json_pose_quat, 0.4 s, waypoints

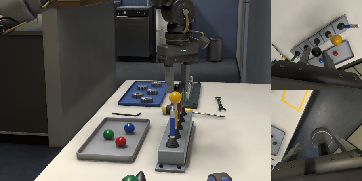R 456 19 272, 0 0 -100, 0 -100 0, 110. L 534 590 165, 0 0 -100, -2 -100 0, 40. Camera 1467 -195 456, -80 55 -24, 57 82 -1
{"right": {"position": [0.456, 0.019, 0.272], "rotation": [0.000, 1.000, 0.000, 0.000], "gripper": 0.110}, "left": {"position": [0.534, 0.590, 0.165], "rotation": [0.002, -1.000, 0.008, -0.001], "gripper": 0.040}}

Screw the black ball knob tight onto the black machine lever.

{"right": {"position": [0.457, 0.019, 0.272]}, "left": {"rotation": [0.003, -0.965, -0.262, 0.000], "gripper": 0.000}}
